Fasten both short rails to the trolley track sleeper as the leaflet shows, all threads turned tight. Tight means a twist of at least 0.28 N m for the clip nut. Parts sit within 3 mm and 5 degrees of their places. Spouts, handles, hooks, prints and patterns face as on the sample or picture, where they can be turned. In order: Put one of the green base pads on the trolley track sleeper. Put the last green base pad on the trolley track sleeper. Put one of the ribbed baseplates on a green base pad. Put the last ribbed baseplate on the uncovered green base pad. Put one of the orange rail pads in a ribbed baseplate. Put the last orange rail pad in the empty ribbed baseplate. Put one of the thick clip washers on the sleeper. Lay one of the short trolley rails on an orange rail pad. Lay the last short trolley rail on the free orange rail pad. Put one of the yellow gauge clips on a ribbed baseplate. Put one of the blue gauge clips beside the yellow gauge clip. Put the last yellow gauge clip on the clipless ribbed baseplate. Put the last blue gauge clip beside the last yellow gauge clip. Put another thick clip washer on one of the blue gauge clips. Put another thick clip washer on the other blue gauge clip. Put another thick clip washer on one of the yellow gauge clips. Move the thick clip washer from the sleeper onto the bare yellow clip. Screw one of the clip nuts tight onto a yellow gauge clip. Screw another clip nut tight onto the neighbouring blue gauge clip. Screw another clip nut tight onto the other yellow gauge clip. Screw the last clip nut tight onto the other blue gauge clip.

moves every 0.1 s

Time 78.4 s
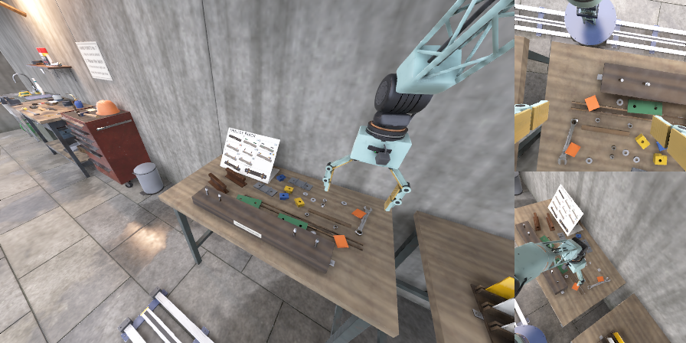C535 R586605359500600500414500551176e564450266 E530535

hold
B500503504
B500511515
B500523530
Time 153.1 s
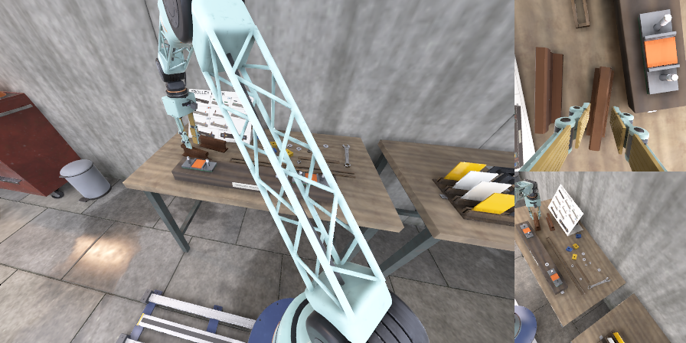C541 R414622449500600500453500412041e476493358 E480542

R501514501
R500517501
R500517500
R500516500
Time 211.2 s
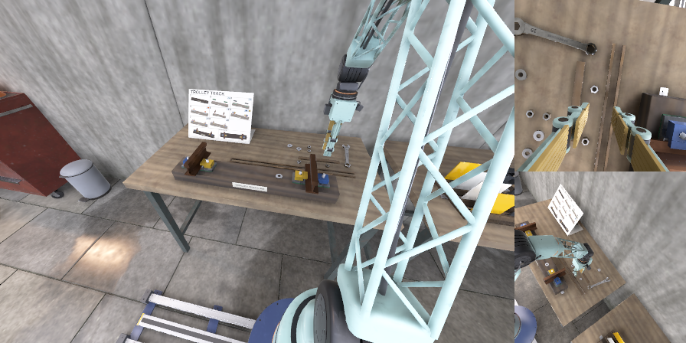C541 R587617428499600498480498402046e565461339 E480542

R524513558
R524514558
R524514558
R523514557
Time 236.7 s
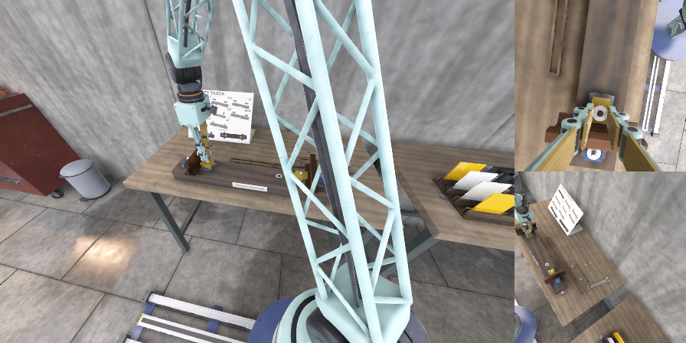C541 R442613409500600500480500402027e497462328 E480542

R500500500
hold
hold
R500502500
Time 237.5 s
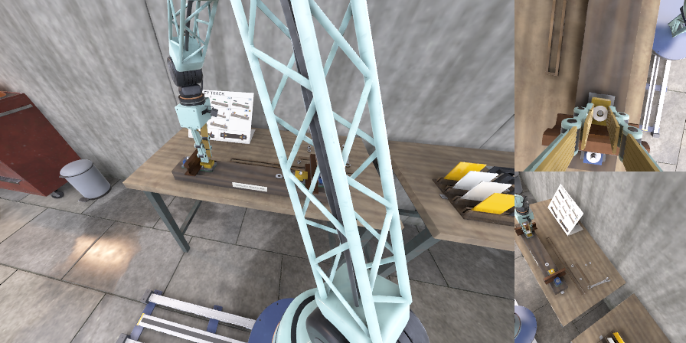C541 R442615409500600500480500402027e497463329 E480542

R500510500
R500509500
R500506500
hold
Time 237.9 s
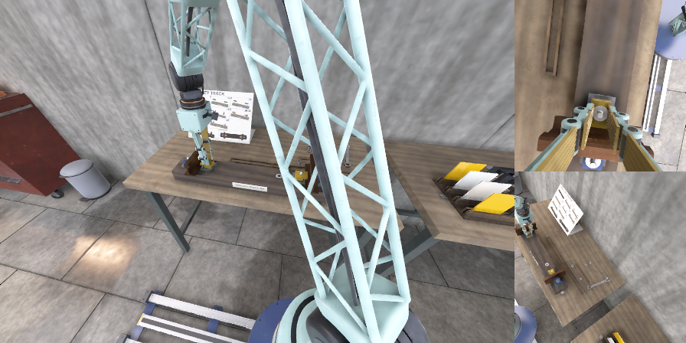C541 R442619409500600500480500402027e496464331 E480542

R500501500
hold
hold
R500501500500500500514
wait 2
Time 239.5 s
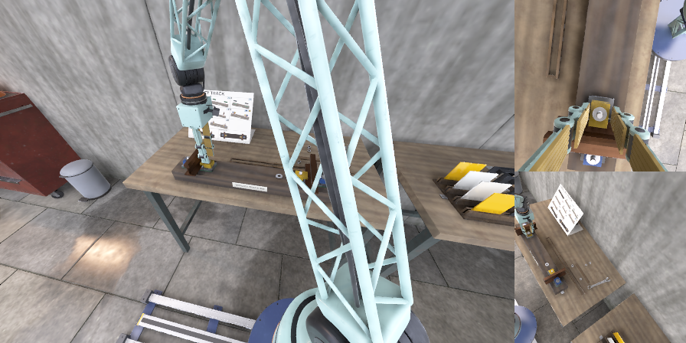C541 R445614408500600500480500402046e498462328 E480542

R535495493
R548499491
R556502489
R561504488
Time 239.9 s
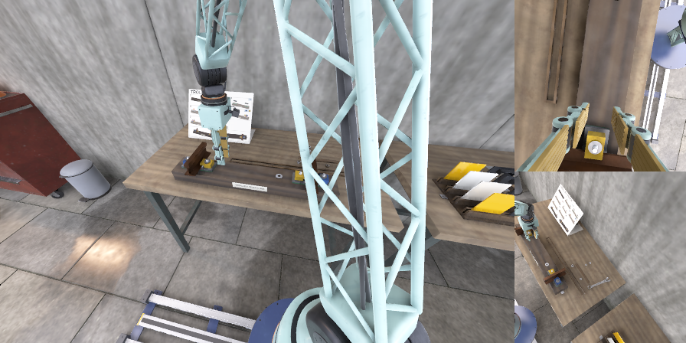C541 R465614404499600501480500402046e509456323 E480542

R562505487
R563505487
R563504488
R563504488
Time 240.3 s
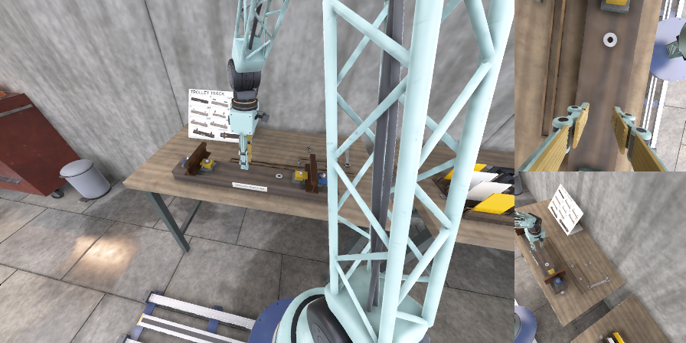C541 R492616399498600501480500402046e522451318 E480542

R563505488
R560505488
R555504489
R545504491
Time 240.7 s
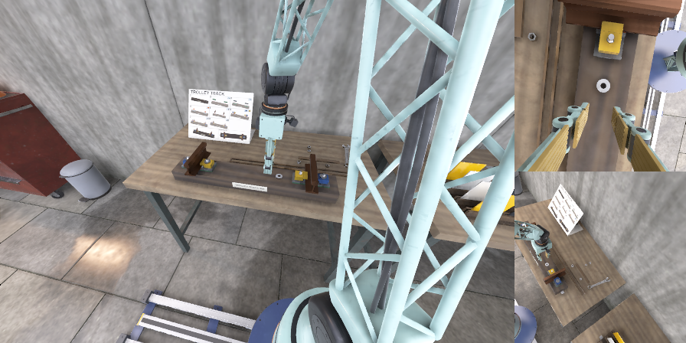C541 R516618394497600501480500402046e533448313 E480542

R536503493
R524502495
R515501497
R506501499
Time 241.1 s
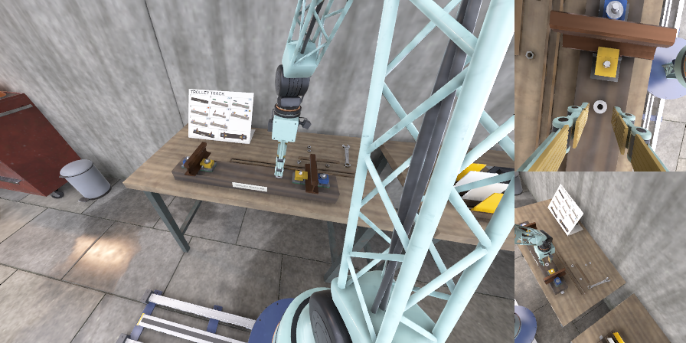C541 R525618392498600500480500402046e537447311 E480542

R502500500
hold
hold
R500505500
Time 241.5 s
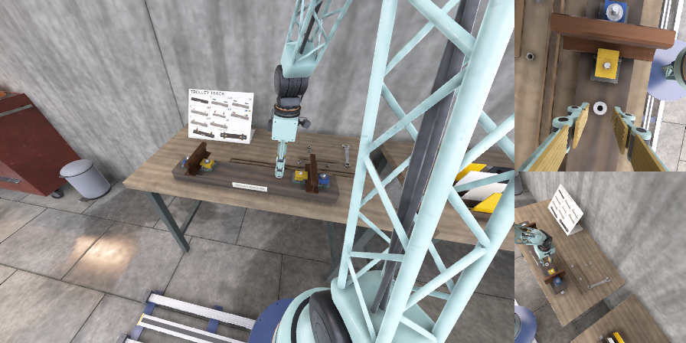C541 R525618392500600500480500402046e537448312 E480542

R500510500
R500516501
R500518501
R500516500
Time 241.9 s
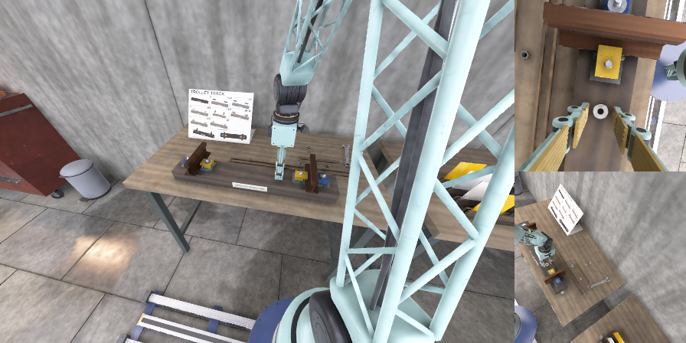C542 R525625392500600500480500402046e536449317 E480542

R500510499
R500504499
R500502500
hold
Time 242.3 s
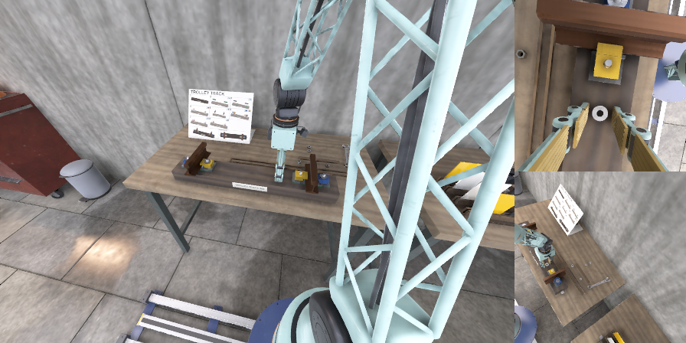C541 R525627392500600500480500402046e536450319 E480542

hold
R500500500500500500460
R500500500500500500460
R500500500500500500460
R500500500500500500460
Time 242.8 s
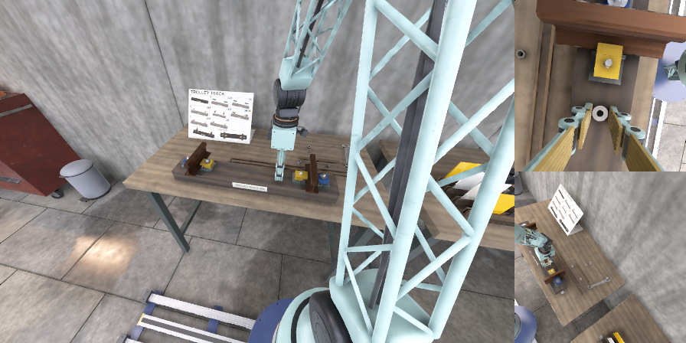C541 R525627392500600500480500402027e536450319 E480542

R500500501500500500467
hold
R500500500
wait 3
R500495500
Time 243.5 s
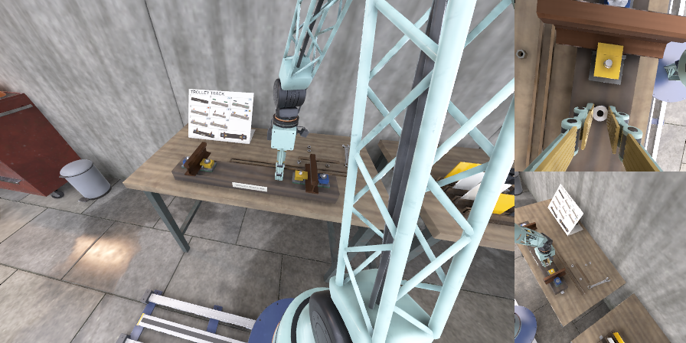C541 R525627392500600500480500402027e536450319 E480542

R501488500
R507481499
R515477497
R527475494
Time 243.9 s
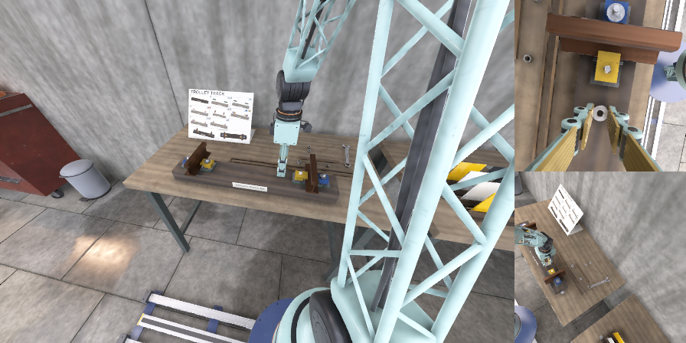C542 R528620391500600500480500402027e538448313 E480542

R536475492
R537478493
R533482494
R525492495
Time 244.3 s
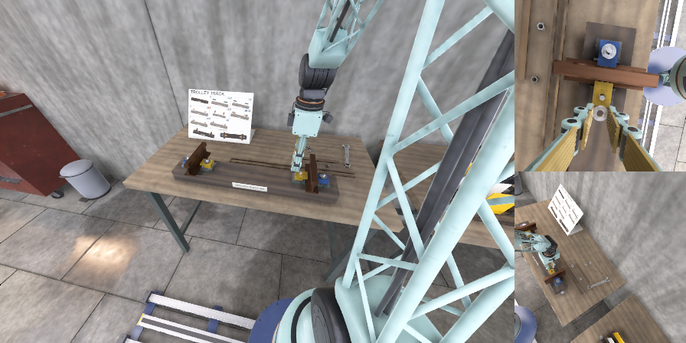C541 R542611388498600501480500402027e545444302 E480542

R517501497
R509507499
R504508499
R501506500
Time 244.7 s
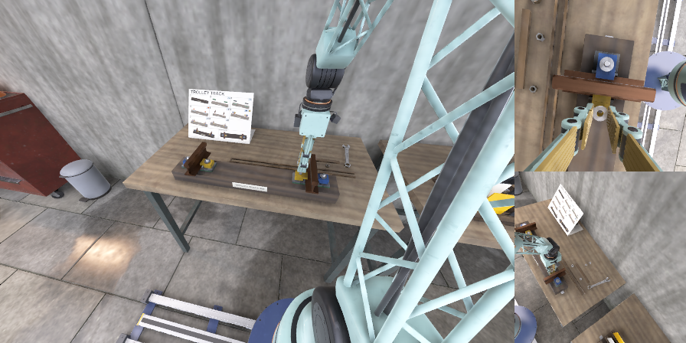C541 R547612387500600500480500402027e546445303 E480542

hold
hold
R500503500
R500505500
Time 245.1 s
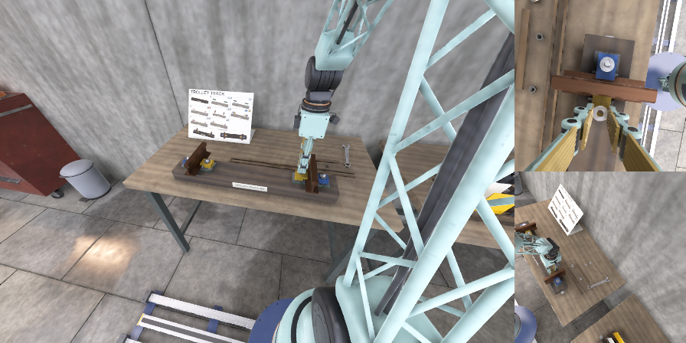C541 R547613388500600500480500402027e546445304 E480542

R500507500
R500506499
R500508500
R500509500
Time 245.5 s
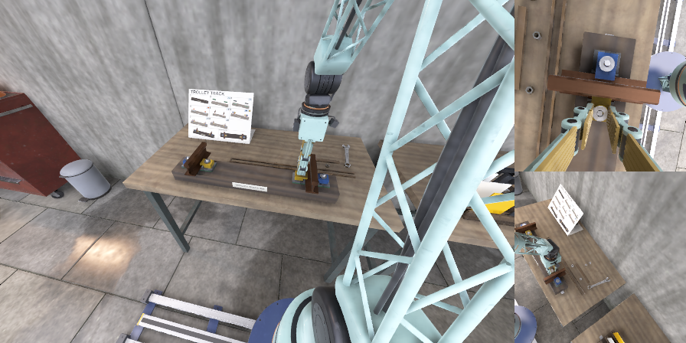C541 R547616387500600500480500402027e546446306 E480542

R500509501
R500507500
hold
hold
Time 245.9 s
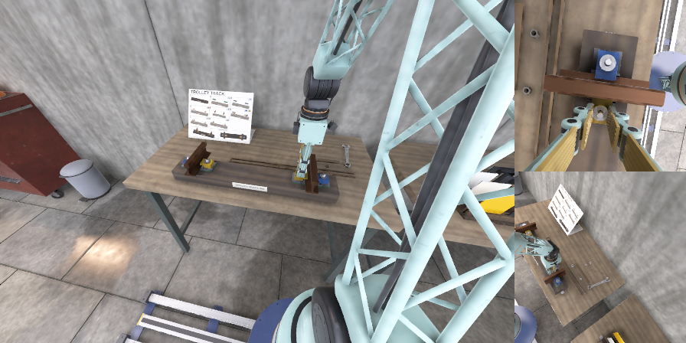C541 R547619388500600500480500402027e546446309 E480542

R500501500500500500514
hold
hold
hold
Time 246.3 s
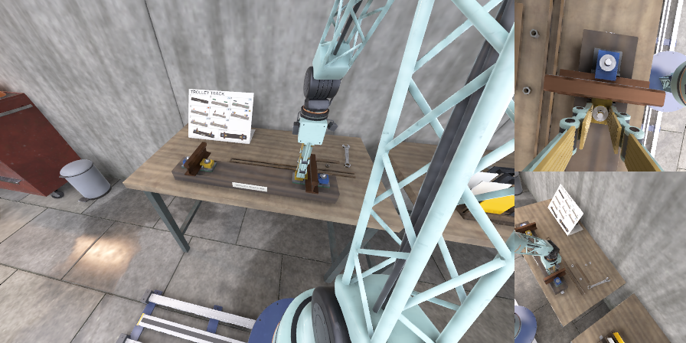C541 R547619388500600500480500402036e546446309 E480542

hold
hold
hold
hold
R500493500
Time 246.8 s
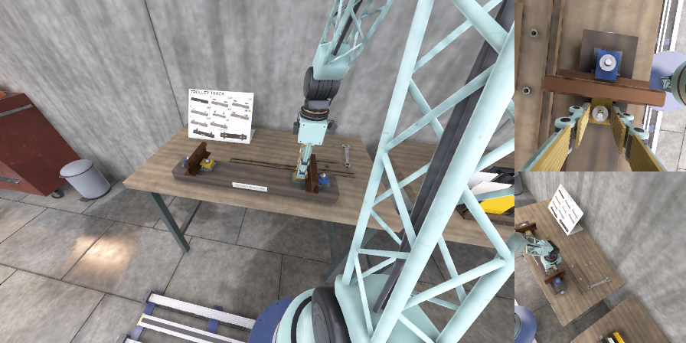C541 R547619387500600500480500402041e546446309 E480542

R500486501
R501475506500498500500
R503469514500494500494
R507469528500487500500
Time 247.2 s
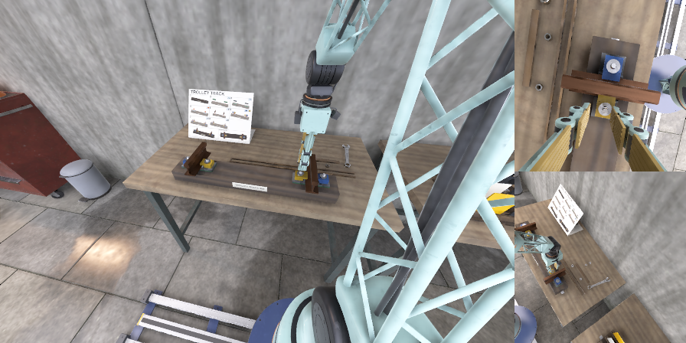C541 R548608392500600501486501401036e546445304 E480542

R510476542500481500500
R512486555499477500500
R513492560499474500500
R514501562500473500500
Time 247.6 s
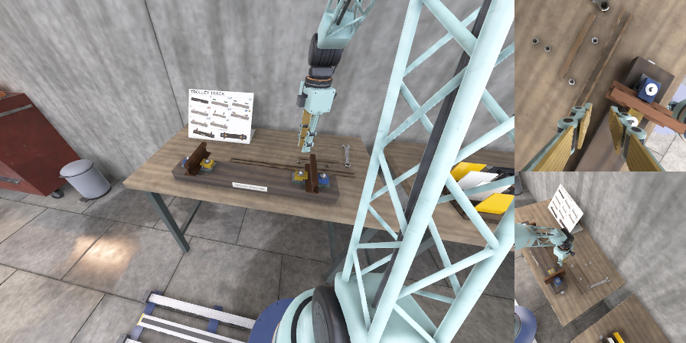C542 R553602414499600498520499402035e548449315 E480542

R514509558501475499500
R512522549502479499500
R508535539503483500500
R506547528503488500500
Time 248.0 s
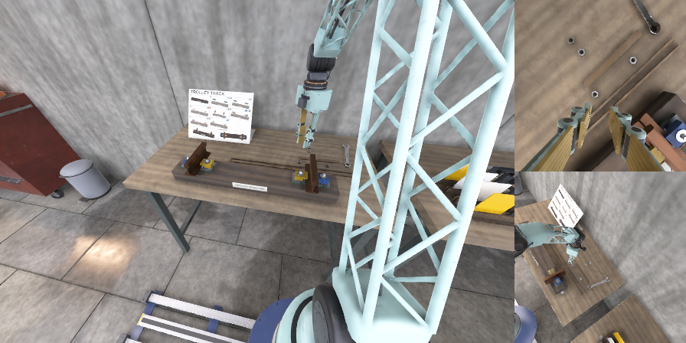C542 R558612432499600498547498412035e551458336 E480542

R504551517503492499500
R502547509
R501538503502498500500
R500526501502499500500
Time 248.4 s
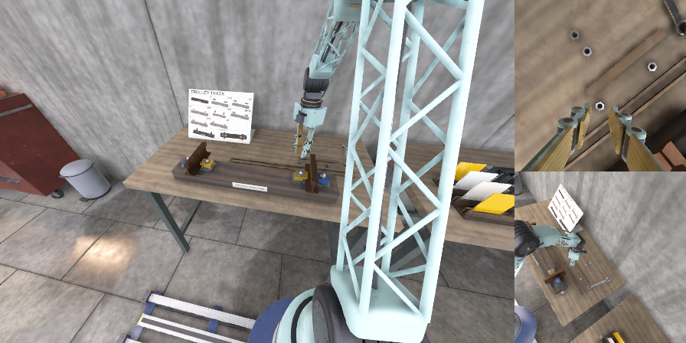C541 R559630436500600498552499415035e552466349 E480542

R500517500
R499507500
R500502500
hold
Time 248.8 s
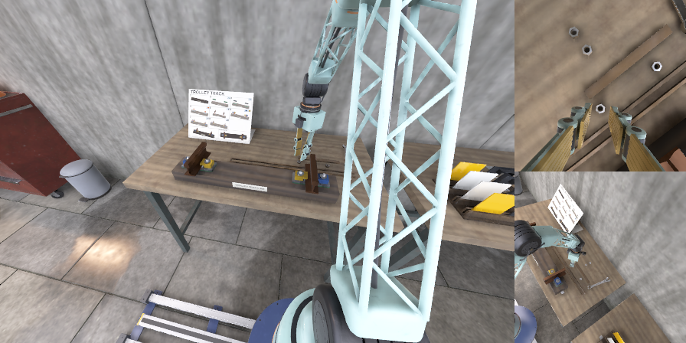C541 R558633436500600500552500415035e552467351 E480542

hold
R500505500
R500510500
R500516500
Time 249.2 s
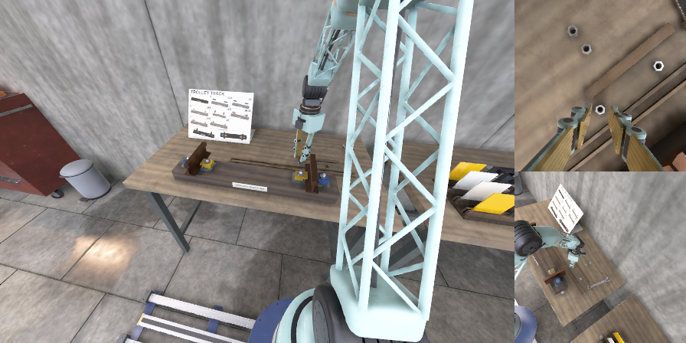C542 R558636436500600500552500415035e552468352 E480542

R500518500
R500516500
R500510500
R500504500
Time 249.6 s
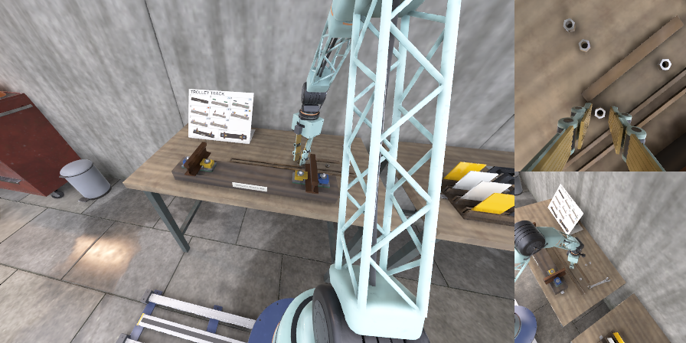C541 R558641436500600500552500415035e552471355 E480542

R500502500
hold
R500500500500500500465
hold
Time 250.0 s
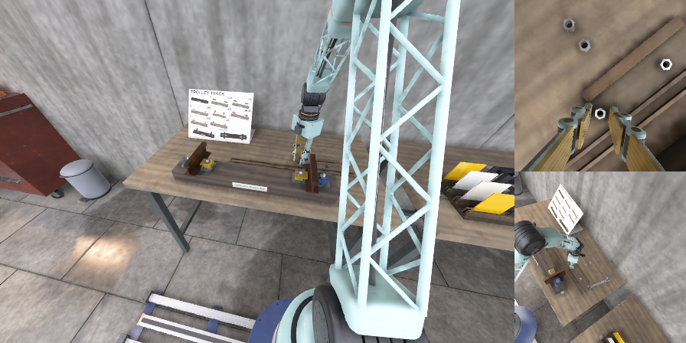C541 R558642436500600500552500415030e552471356 E480542

hold
hold
hold
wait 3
R500494500
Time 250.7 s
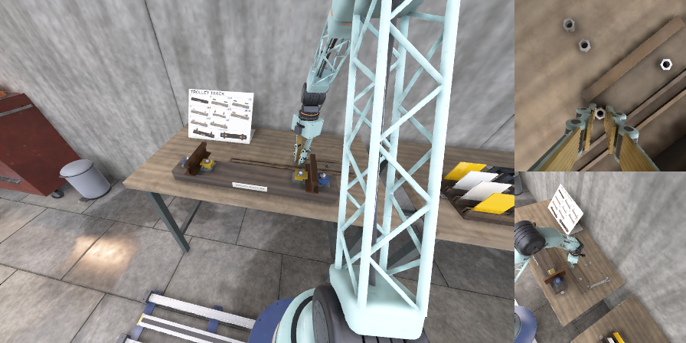C541 R558642436500600500552500415018e552471356 E480542

R500486500
R500472499
R500460498500499500500
R498448492499497500500
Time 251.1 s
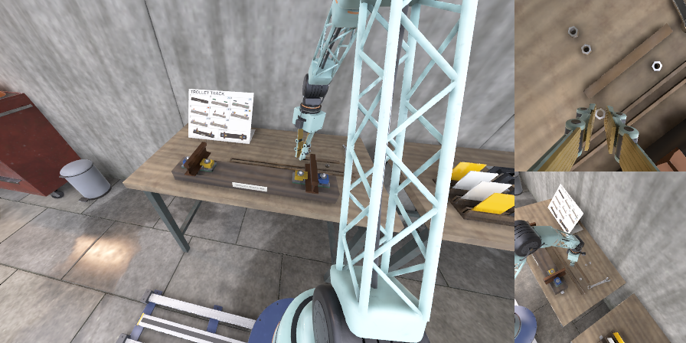C541 R559631436500600501553500415018e552466349 E480542

R497443487499494500500
R495445477499491500500
R493453467499487500500
R490467456499482500500
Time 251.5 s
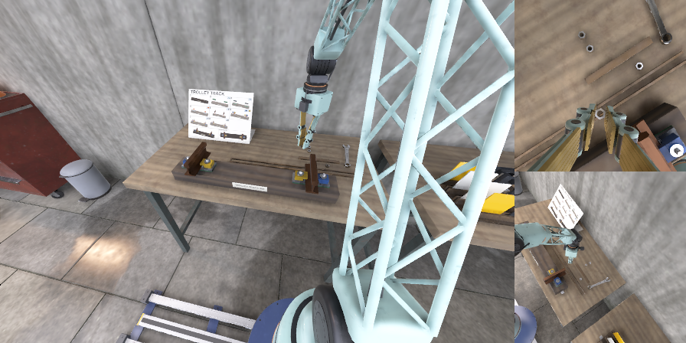C541 R556609427500600501563501422018e550455330 E480542

R488479447498479500500
R487490441498477500500
R486496440498476500500
R487503445497477501500
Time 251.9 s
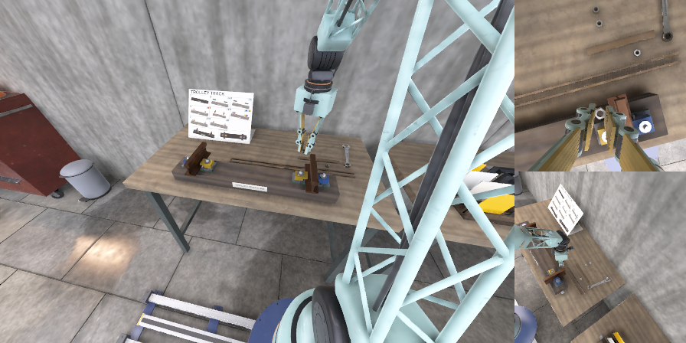C541 R551603404501600503585501447018e547446308 E480542

R489508452497480501500
R493516465497486501500
R496521478498492500500
R498521491498496500500
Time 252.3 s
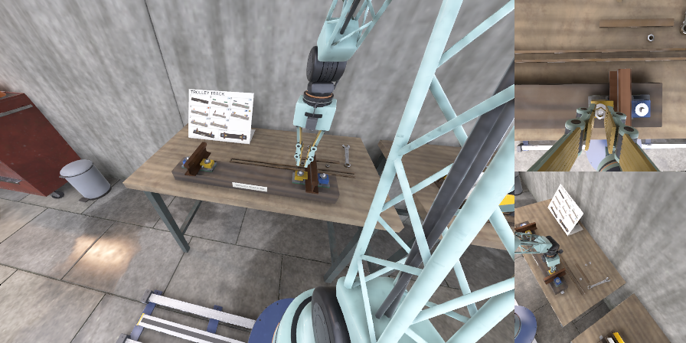C541 R547608388500600502594500466018e546444300 E480542

R499514497
R500507499
hold
R500500500
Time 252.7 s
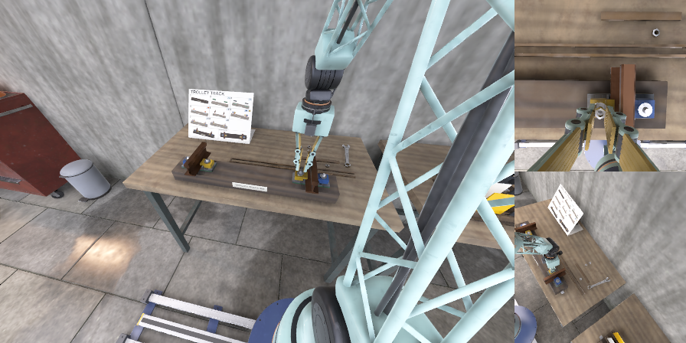C541 R547612387500600500594500467018e546445303 E480542

hold
hold
R500503500
R500506500
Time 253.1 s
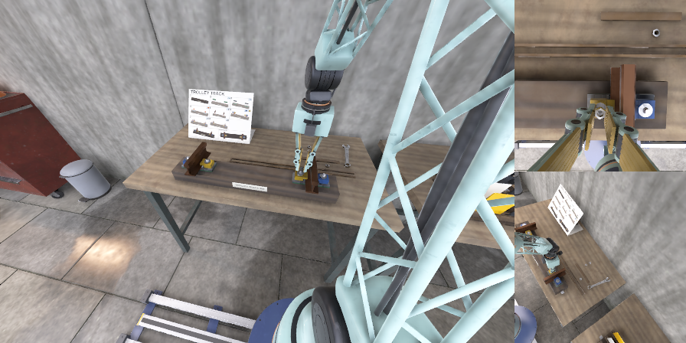C541 R547613388500600500594500467018e546445304 E480542

R500507500
R500506499
hold
R500501500
hold
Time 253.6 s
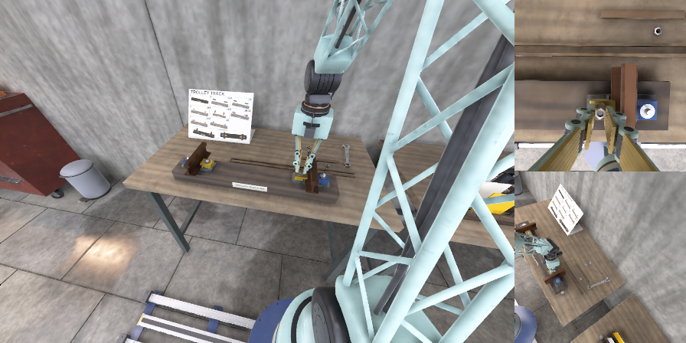C541 R547615387500600500594500467018e546445305 E480542

hold
R500501500500516500500
R500501500500531500500
R500501500500539500500
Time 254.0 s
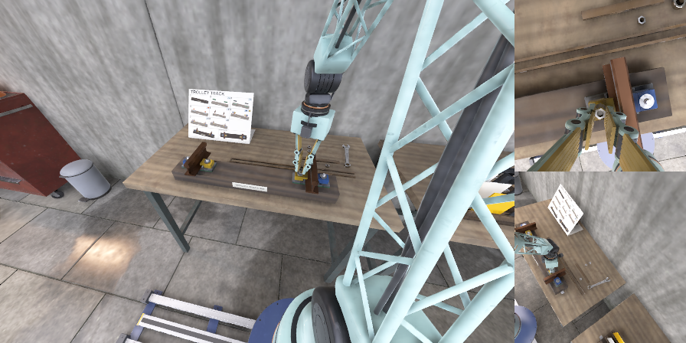C541 R547615387500600500582500442018e546445305 E480542

R500501500500541500500
R500501500500542500500
R500501500500542500500
R500501500500543500500
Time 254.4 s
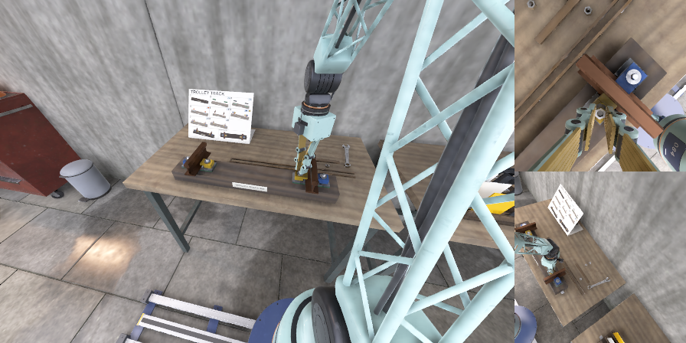C541 R547615388500600500534500406018e546445305 E480542

R500501500500543500500
R500501500500542500500
R500501500500542500500
R500501500500542500500
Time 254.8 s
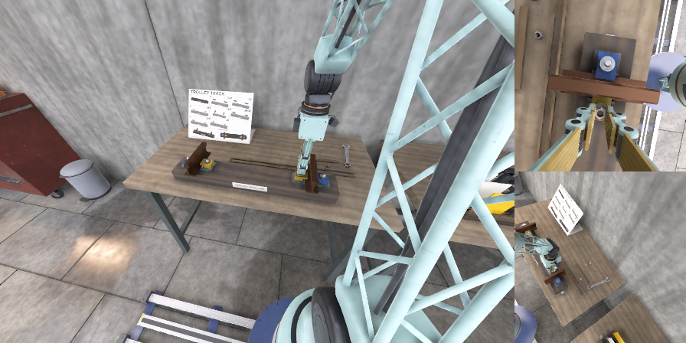C541 R547615388500600500473500404018e546445306 E480542

R500501500500542500500
R500501500500542500500
R500501500500542500500
R500501500500542500500
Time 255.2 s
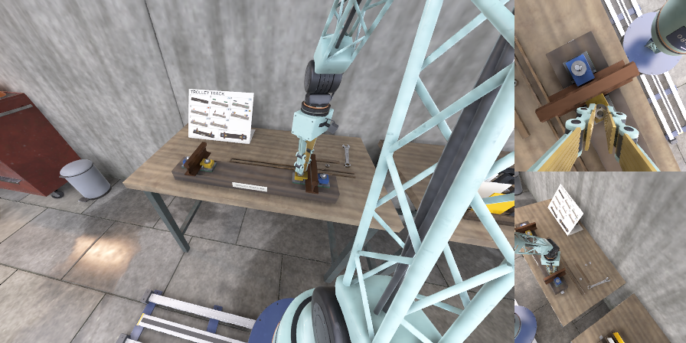C541 R547615388500600500423500436018e546445306 E480542

R500501500500542500500
R500501500500542500500
R500501500500543500500
R500501500500543500500
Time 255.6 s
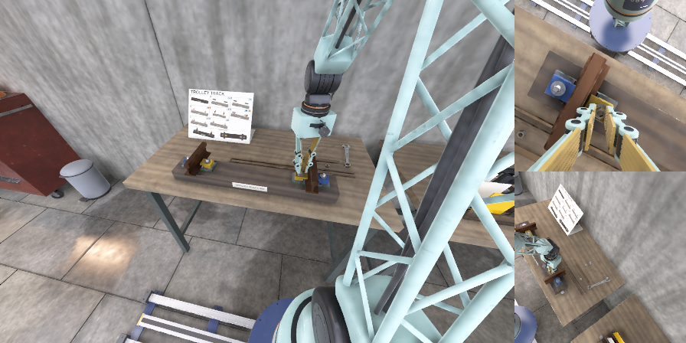C541 R547615388500600500400500492018e546445306 E480542

R500501500500542500500
R500501500500542500500
R500501500500542500500
R500501500500542500500
